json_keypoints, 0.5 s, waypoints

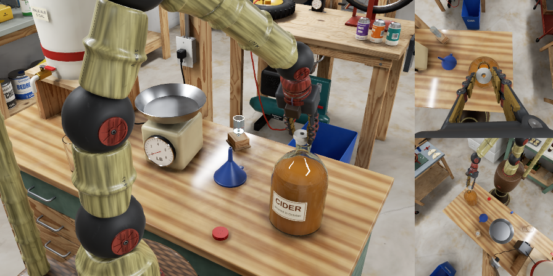R 577 -154 345, 46 4 -89, 10 -100 0, 40. Base. Camera -379 -494 974, 70 46 -55, 54 -84 -2
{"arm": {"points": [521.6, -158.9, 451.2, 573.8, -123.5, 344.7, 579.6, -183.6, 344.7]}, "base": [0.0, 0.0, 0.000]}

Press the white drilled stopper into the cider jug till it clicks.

{"arm": {"points": [549.9, -155.6, 429.8, 602.9, -124.9, 323.6, 607.9, -175.4, 323.6]}}
